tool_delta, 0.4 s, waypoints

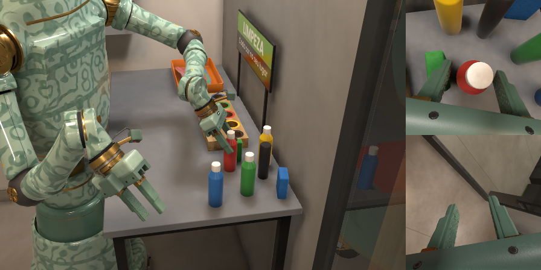R -105 549 608, 60 77 -23, 71 -64 -28, 41. L 85 668 1039, 56 82 -15, -25 -1 -97, 58. Base. Camera 763, 0 52 85, 100 0 0

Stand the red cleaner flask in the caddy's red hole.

R500500500 L500500500500500500492 B500500500
